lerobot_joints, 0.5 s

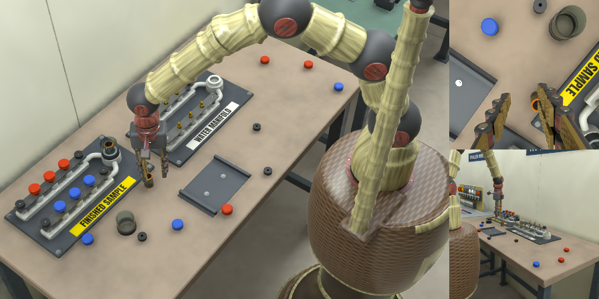R joints -40 23 27 85 0 45 86, 501 395 987, 0 0 -100, 71 70 0, 40. Torso joints 282. Base. Camera -358 1042 2297, 44 -48 -76, -74 -67 0
{"j1.pos": -40.0, "j2.pos": 23.0, "j3.pos": 27.3, "j4.pos": 84.5, "j5.pos": -0.2, "j6.pos": 45.0, "j7.pos": 85.6, "grip.pos": 30, "t1.pos": 281.6, "forward.pos": 0.0, "left.pos": 0.0, "turn_left.pos": 0.0}

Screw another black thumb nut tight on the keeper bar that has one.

{"j1.pos": -47.2, "j2.pos": 25.8, "j3.pos": 26.7, "j4.pos": 81.7, "j5.pos": 0.2, "j6.pos": 45.9, "j7.pos": 71.1, "grip.pos": 30, "t1.pos": 281.6, "forward.pos": 0.0, "left.pos": 0.0, "turn_left.pos": 0.0}
